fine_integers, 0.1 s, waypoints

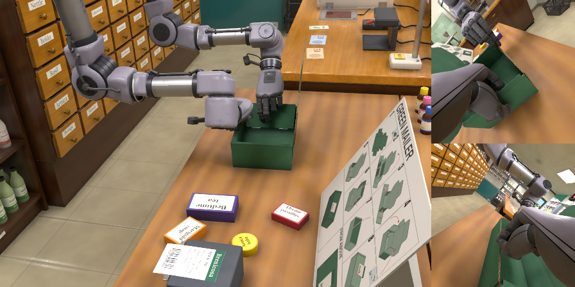R 361 -41 923, 0 43 -90, 0 90 43, 0, tips 15 48 119, 21 55 127, 5 50 124, -12 43 57, -28 40 52. L 424 119 884, 9 -2 -100, 1 100 -2, 21, tips 15 -30 123, 22 -67 125, 5 -65 124, -12 -43 61, -27 -39 55. Base. Camera 622 -1111 1504, -25 83 -49, 97 25 -6
36134,-4060,92299,68,30631,6873,0,1549,4791,11937,2108,5509,12697,500,4956,12433,-1173,4261,5682,-2764,3972,5157,42387,11942,88386,200,30517,-280,2086,1510,-3009,12346,2222,-6655,12499,500,-6535,12436,-1168,-4301,6068,-2736,-3872,5509,0,0,0

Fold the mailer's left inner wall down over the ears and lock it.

35941,-4084,91955,110,30662,6910,0,1548,5838,11286,2011,4247,12207,500,4398,12048,-1189,4166,5896,-2706,3945,5364,42297,12325,88001,185,30538,-417,628,1616,-4704,11849,2126,-5694,12292,500,-5770,12229,-1163,-4151,6003,-2719,-3896,5483,-52,-10,-5
